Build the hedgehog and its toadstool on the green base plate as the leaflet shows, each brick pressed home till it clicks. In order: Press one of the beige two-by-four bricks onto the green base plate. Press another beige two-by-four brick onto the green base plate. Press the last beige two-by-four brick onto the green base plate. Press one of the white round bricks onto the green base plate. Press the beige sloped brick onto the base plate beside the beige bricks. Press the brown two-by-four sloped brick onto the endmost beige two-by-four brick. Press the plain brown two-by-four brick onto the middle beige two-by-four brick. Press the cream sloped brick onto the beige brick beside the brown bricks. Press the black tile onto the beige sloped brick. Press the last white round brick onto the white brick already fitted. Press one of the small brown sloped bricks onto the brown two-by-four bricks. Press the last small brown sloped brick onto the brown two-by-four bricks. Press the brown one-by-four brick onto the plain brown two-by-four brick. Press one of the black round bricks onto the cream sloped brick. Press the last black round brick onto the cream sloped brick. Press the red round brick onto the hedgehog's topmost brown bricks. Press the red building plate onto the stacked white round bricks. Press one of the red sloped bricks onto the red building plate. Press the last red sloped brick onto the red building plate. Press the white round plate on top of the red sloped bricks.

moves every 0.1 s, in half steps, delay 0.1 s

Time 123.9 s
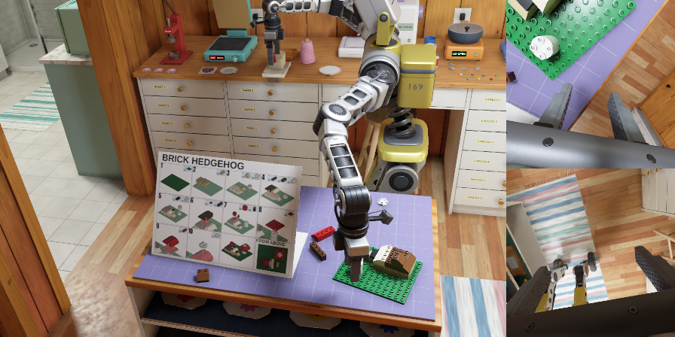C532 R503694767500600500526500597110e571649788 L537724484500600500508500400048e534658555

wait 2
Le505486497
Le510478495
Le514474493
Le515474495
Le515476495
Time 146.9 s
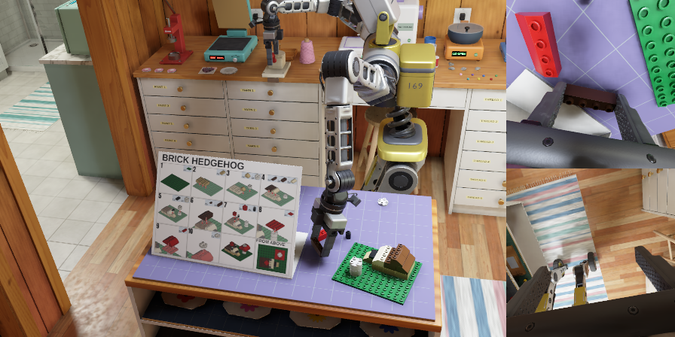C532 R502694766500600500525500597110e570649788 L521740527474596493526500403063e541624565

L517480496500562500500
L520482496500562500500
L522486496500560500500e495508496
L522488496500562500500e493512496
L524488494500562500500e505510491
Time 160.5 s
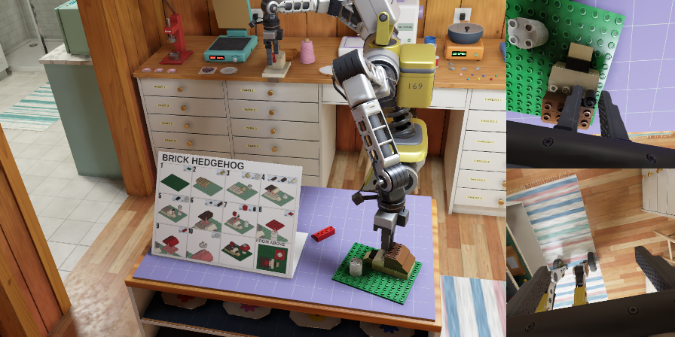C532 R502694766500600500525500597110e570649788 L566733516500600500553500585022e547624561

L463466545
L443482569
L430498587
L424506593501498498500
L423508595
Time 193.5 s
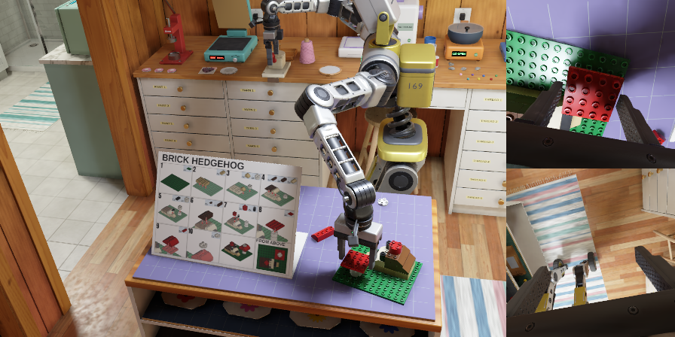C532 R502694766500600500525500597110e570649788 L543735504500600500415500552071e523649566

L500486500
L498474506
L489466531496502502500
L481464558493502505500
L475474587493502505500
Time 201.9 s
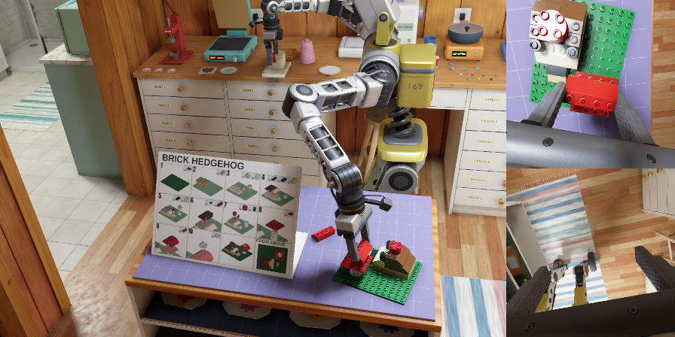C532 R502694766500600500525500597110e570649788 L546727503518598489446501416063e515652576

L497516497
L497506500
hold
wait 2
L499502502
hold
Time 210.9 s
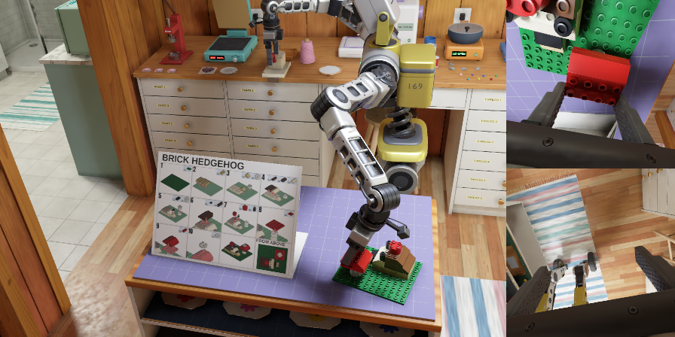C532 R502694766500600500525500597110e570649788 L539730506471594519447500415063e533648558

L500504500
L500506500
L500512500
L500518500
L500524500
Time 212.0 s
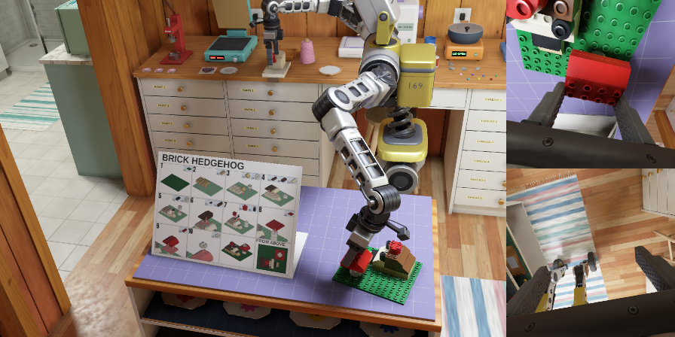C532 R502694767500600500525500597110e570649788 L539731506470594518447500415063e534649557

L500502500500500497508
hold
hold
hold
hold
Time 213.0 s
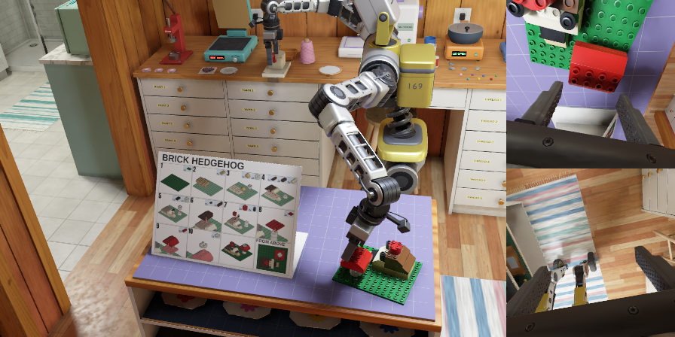C532 R502694766500600500525500597110e570649788 L540724506471594518447500415071e532646559

L500466500
L500484500
hold
hold
hold
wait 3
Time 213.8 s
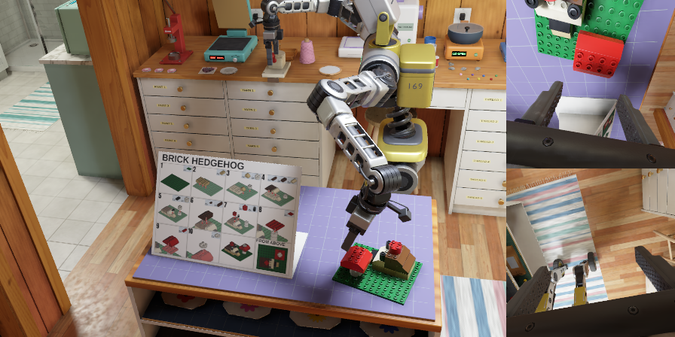C532 R502694766500600500525500597110e570649788 L539717506471594518447500415071e531644561

L500502500
hold
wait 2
B497500500
B487500501
B473500502
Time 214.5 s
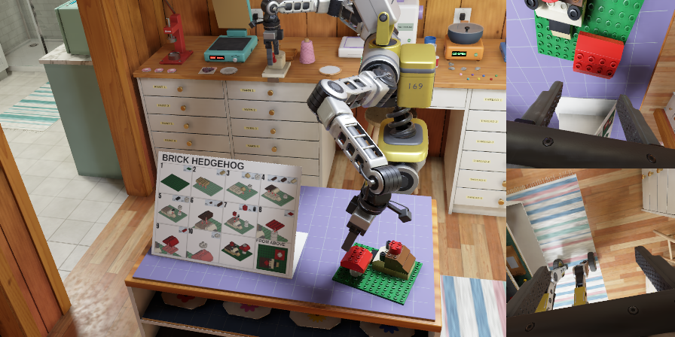C532 R502694766500600500525500597110e570649788 L540717506471594518447500415071e532644560

B459500503
B449500503
B443500504
B441500504
B444500504
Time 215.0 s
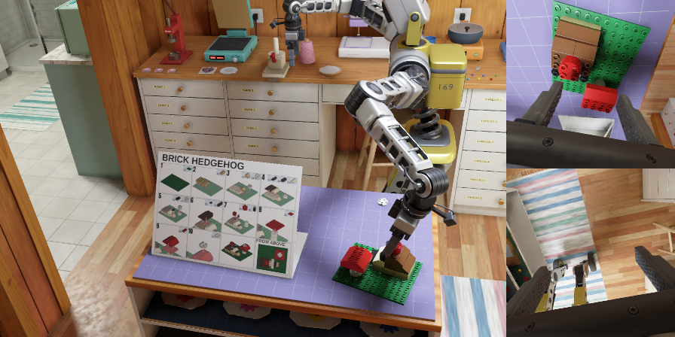C532 R526694758500600500524500597110e591649782 L567717499471594518449500414071e555644554

B450500503
B460499503
B473499502
B487500501
L496500502500500500500 B495501494
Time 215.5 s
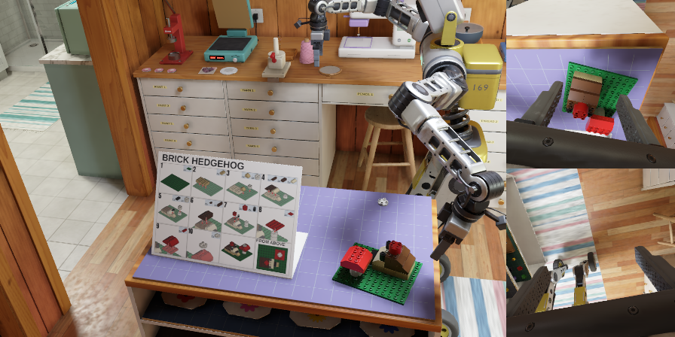C532 R548694752500600500523500597110e614649776 L591717493471594518449500414071e581644548

B493500481
R502500501 B486500465
L502498501 B478501451
R504498501 B472502441
L498500499500502500500 B469502435
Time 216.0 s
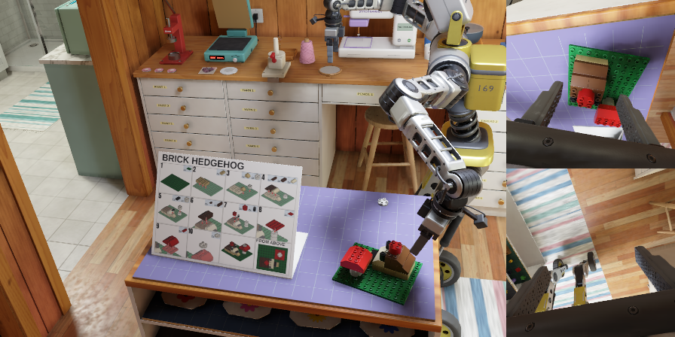C532 R567694762500600500534500594110e632649777 L578717499473594521439500420071e577644553

R502500501 L500500500 B469502433
B470501436
B474501443
B479501455
R497500497 B486501469
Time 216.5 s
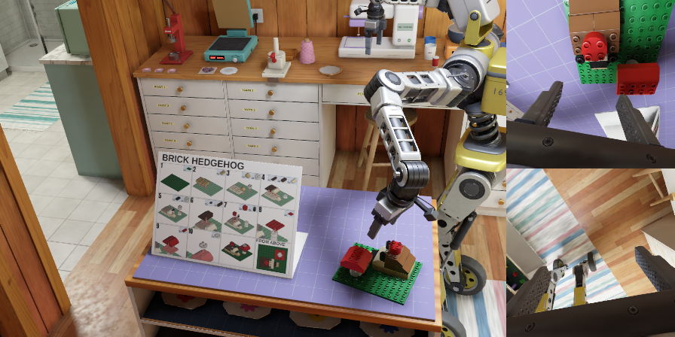C532 R610694773500600500555500583110e678649772 L559717515479594527422500438071e569644568

L501502498 B494500485
R496500499 L503500497500498500500
hold
hold
hold
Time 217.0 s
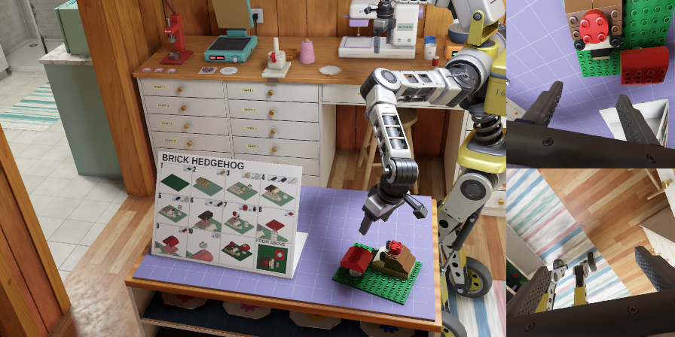C532 R616694774500600500559500581110e688649770 L556717518480594527420500440071e568644572

hold
hold
L502502510498500499500
L509506523497502497500
L514510544495504496500
L522516564491504495496
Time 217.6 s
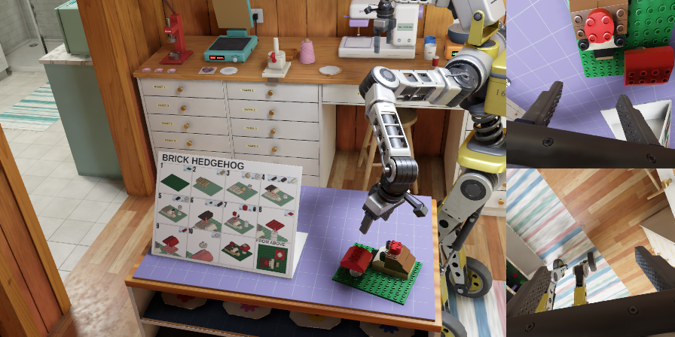C532 R616694774500600500559500581110e688649770 L557718520481594527420500441071e567643574

L530520582488506492500
L534522595489508491491
L534524598488508490500
L535524600487506491496
L535524600487506491500
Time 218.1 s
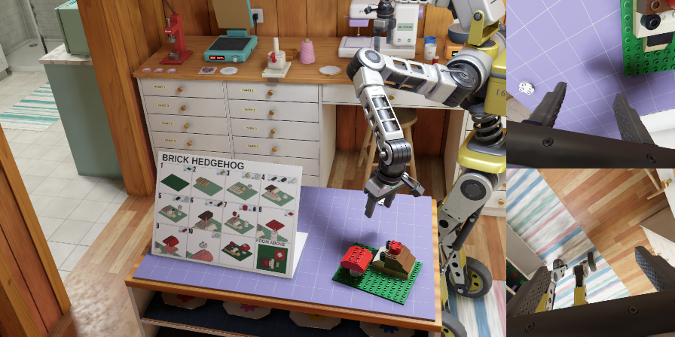C532 R616694774500600500559500581110e688649770 L565723543488598517416500445062e562637597

L535524600488508490495
L534526598489508491500
L532526594488506492496
L529530576490506494500
L521532555491506495496
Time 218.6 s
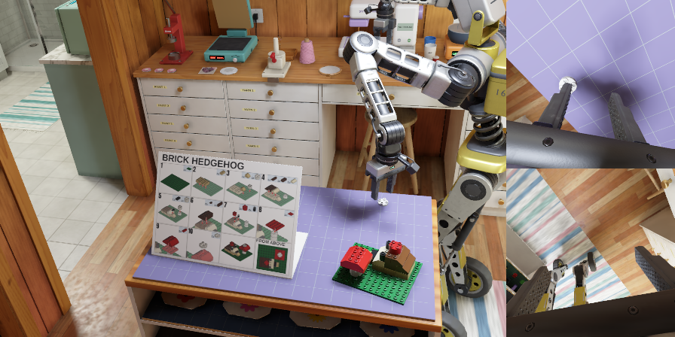C532 R616694774500600500559500581110e688649770 L574730570497600505413500451049e564636627

L511532530494504495500
L505526512
L502514504
L500504500500500500500
hold
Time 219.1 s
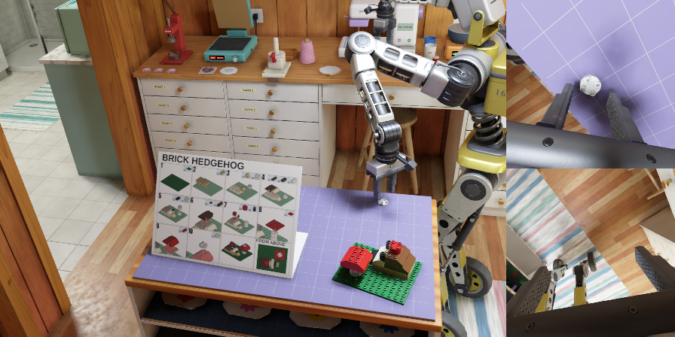C532 R616694774500600500559500581110e688649770 L577737578500600500411500454045e566640635

hold
hold
hold
L497498500
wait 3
L500508500
L502518501
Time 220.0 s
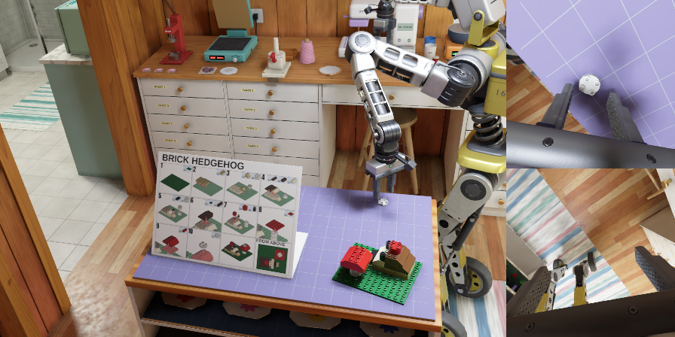C532 R616694774500600500559500581110e688649770 L577737578500600500411500454045e566640636

L502530501
L500536503
L499530502
L500520500
L500510500
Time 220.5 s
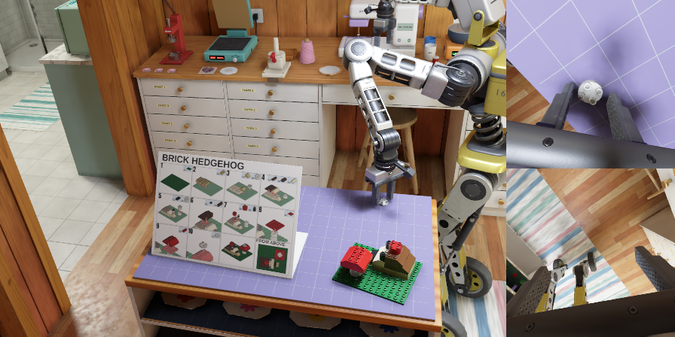C532 R616694774500600500559500581110e688649770 L577745579500600500411501454045e564645634

L500504500
hold
hold
L500500500500500500460
L500500500500500500460
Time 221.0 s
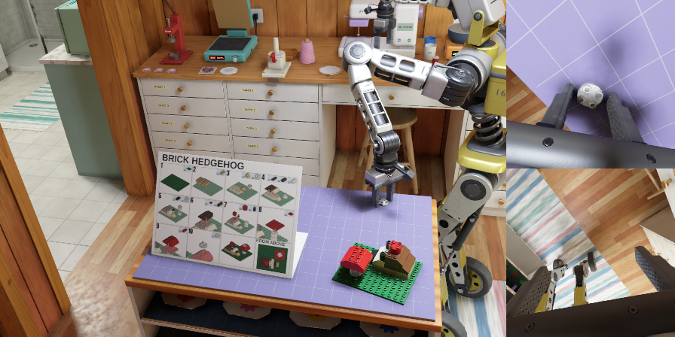C532 R616694774500600500559500581110e688649770 L577746579500600500411500454045e563646634

L500500500500500500469
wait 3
L498486496500504500500
L495474488500508500500
L483464464500514500500
L470460437500520500500
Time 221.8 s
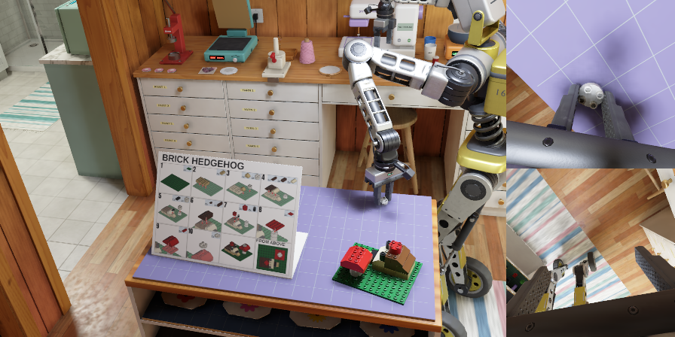C532 R616694774500600500559500581110e688649770 L576743577500600500410500456031e564645634

L460462412500526500500
L453468398499530502500
L451470391499530502500
L451470391500530500500
L451470394500530500500
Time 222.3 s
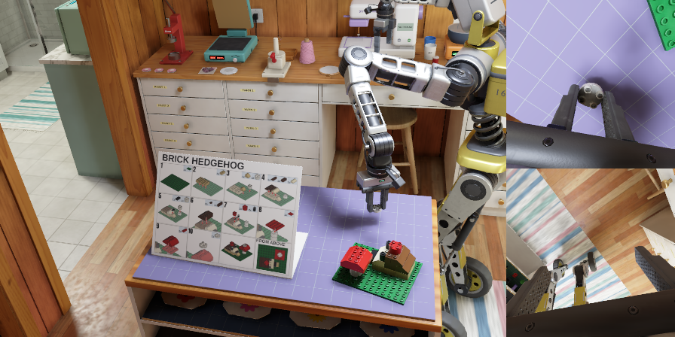C532 R616694774500600500559500581110e688649770 L565733554500600500402500480031e559645617

L451470394499530502500
L450470393499530502500
L450470393499530502500
L449472394499530502500
L452476400500530503500
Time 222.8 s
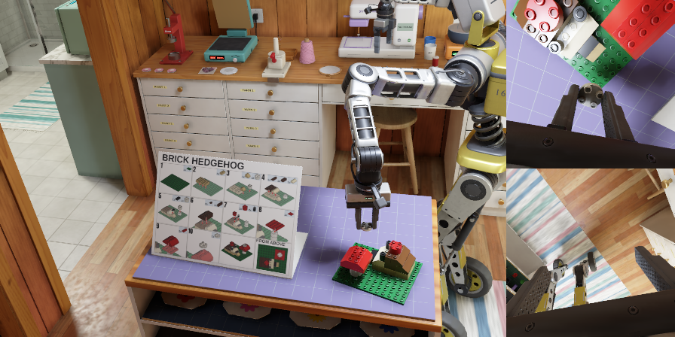C532 R616694774500600500559500581110e688649770 L552725524501600500400501509031e559649592

L459494416500524503500
L469512438499520502500
L479524466499512502500
L491526489
L497516500499502502500
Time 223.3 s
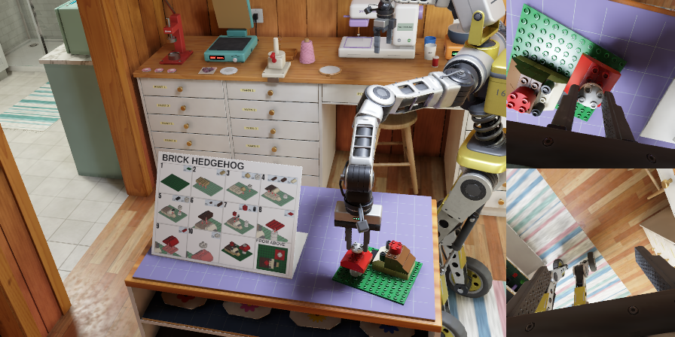C532 R616694774500600500559500581110e688649770 L543724504501600500404501529031e566656571

hold
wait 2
L500500500
L502502501
hold
L500504500
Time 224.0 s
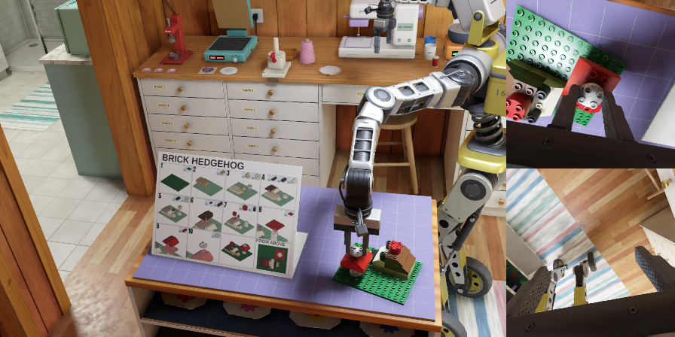C532 R616694774500600500559500581110e688649770 L543727504500600500405500530031e566657571

L500504500500498500500
L501504498
hold
L500504500
L500508500
L500512500
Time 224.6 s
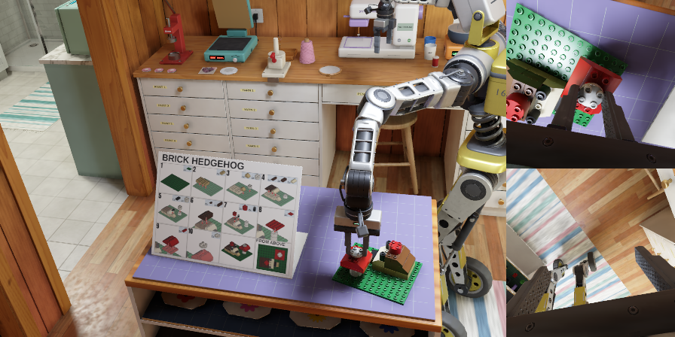C532 R616694774500600500559500581110e688649770 L543728504500600500404500529031e566657571

L500516500
L500520500
hold
hold
hold
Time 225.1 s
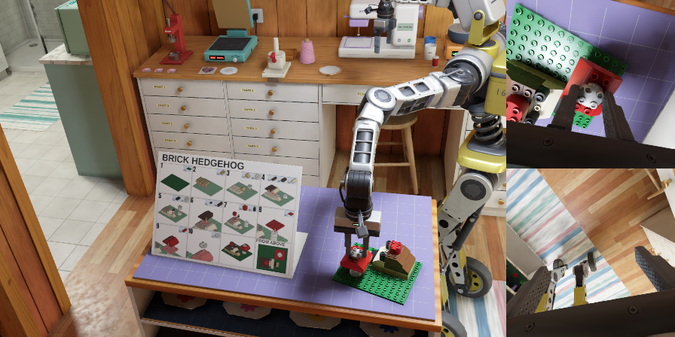C532 R617694774500600500559500581110e688649770 L543728504500600499404500529031e566658571

L500508500
L500502500503500500510
L500502500502500501508
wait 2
L499500502
hold
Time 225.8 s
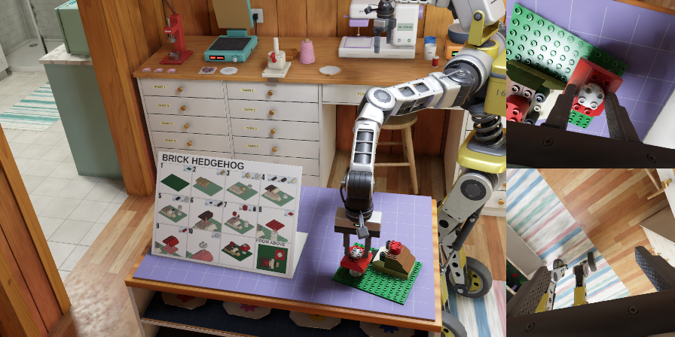C532 R616694774500600500559500581110e688649770 L543729504500600500404500529039e566657571

hold
L500490500
L500478500
L503458500
L507438498
L524424497
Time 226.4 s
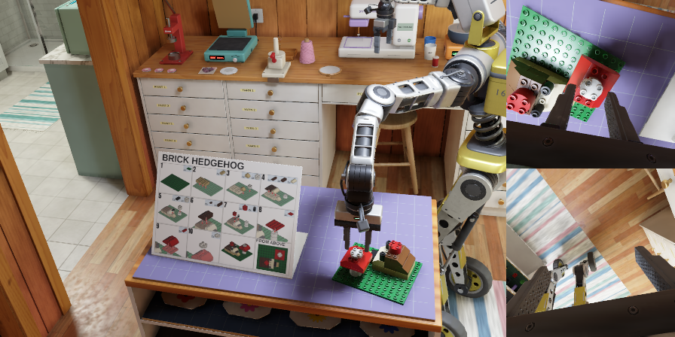C532 R616694774500600500559500581110e688649770 L543722504500600500404500529039e566655572

L539420494500500500532
L546430492
L543444493501500498534
L531464495
L518480497
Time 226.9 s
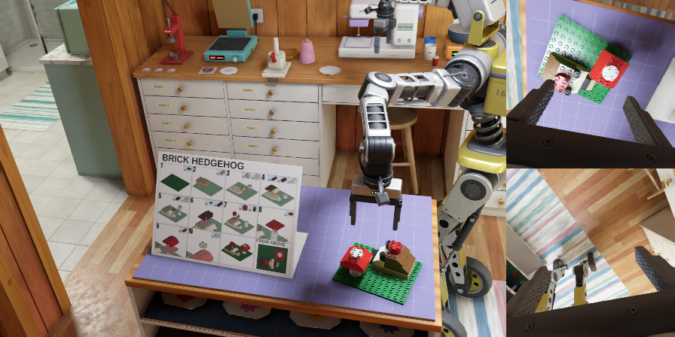C532 R616694774500600500559500581110e688649770 L554703502500600500404500529090e566646573

L510490498
hold
hold
hold
hold
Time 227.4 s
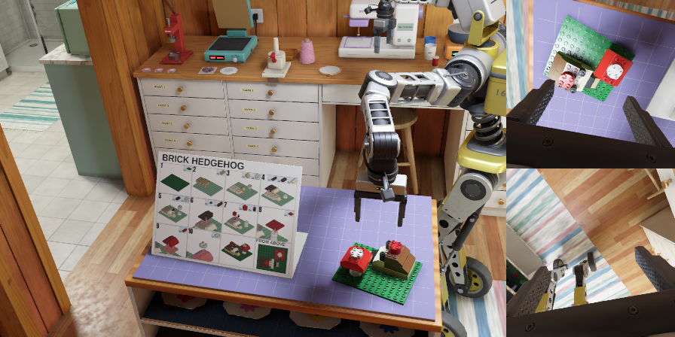C532 R616694774500600500559500581110e688649770 L555701502500600500404500529090e567645573

hold
hold
hold
hold
hold
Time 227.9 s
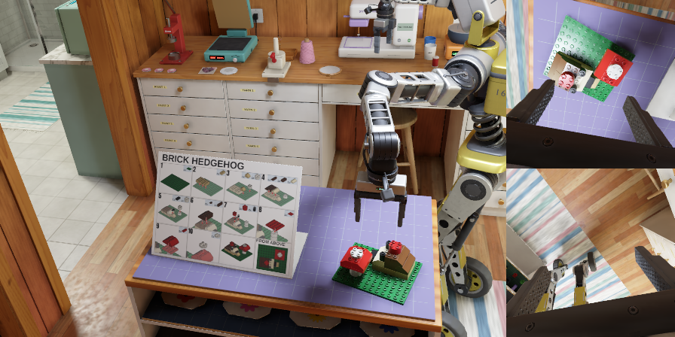C532 R616694774500600500559500581110e688649770 L555701502500600500404500529090e567645573

done
